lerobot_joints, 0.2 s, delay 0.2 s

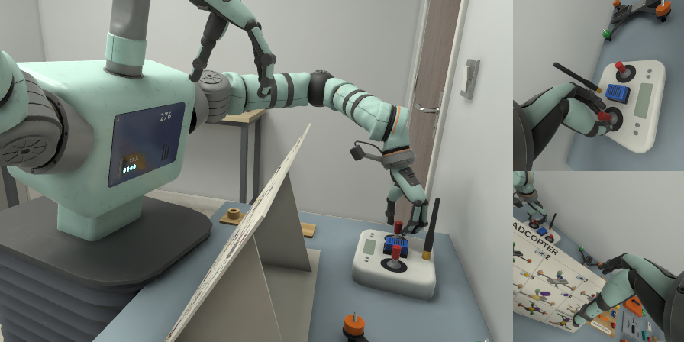R joints 148 74 -78 127 -105 112 -131, 358 -112 357, -8 0 -100, 100 0 -8, 81, tips 13 -10 103, 18 89 104, 3 90 105. L joints 86 72 -72 103 99 -67 44, 566 212 72, -14 6 -99, -87 47 16, 24, tips 13 -21 105, 20 -57 106, 5 -58 105. Torso joints 164. Base. Camera 592 -529 402, -40 86 -32, 90 43 4
{"right_j1.pos": 147.8, "right_j2.pos": 74.2, "right_j3.pos": -77.8, "right_j4.pos": 126.6, "right_j5.pos": -105.0, "right_j6.pos": 112.0, "right_j7.pos": -131.2, "right_grip.pos": 100, "right_thumb_x.pos": 12.6, "right_thumb_y.pos": -10.4, "right_thumb_z.pos": 103.3, "right_index_x.pos": 17.8, "right_index_y.pos": 89.0, "right_index_z.pos": 104.3, "right_middle_x.pos": 3.4, "right_middle_y.pos": 89.6, "right_middle_z.pos": 105.3, "left_j1.pos": 85.7, "left_j2.pos": 72.2, "left_j3.pos": -72.4, "left_j4.pos": 103.5, "left_j5.pos": 98.7, "left_j6.pos": -66.5, "left_j7.pos": 44.3, "left_grip.pos": 29, "left_thumb_x.pos": 12.7, "left_thumb_y.pos": -21.2, "left_thumb_z.pos": 104.6, "left_index_x.pos": 20.1, "left_index_y.pos": -57.1, "left_index_z.pos": 105.7, "left_middle_x.pos": 5.3, "left_middle_y.pos": -57.6, "left_middle_z.pos": 105.1, "t1.pos": 164.3, "forward.pos": 0.0, "left.pos": 0.0, "turn_left.pos": 0.0}

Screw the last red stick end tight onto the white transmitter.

{"right_j1.pos": 147.8, "right_j2.pos": 74.2, "right_j3.pos": -77.8, "right_j4.pos": 126.7, "right_j5.pos": -105.0, "right_j6.pos": 112.0, "right_j7.pos": -131.2, "right_grip.pos": 100, "right_thumb_x.pos": 12.6, "right_thumb_y.pos": -10.3, "right_thumb_z.pos": 103.3, "right_index_x.pos": 17.8, "right_index_y.pos": 89.0, "right_index_z.pos": 104.3, "right_middle_x.pos": 3.4, "right_middle_y.pos": 89.6, "right_middle_z.pos": 105.3, "left_j1.pos": 95.7, "left_j2.pos": 66.7, "left_j3.pos": -82.5, "left_j4.pos": 103.1, "left_j5.pos": 98.6, "left_j6.pos": -88.3, "left_j7.pos": 107.5, "left_grip.pos": 29, "left_thumb_x.pos": 12.6, "left_thumb_y.pos": -21.3, "left_thumb_z.pos": 104.6, "left_index_x.pos": 20.1, "left_index_y.pos": -57.2, "left_index_z.pos": 105.7, "left_middle_x.pos": 5.3, "left_middle_y.pos": -57.7, "left_middle_z.pos": 105.1, "t1.pos": 164.3, "forward.pos": -0.1, "left.pos": 0.0, "turn_left.pos": 0.0}
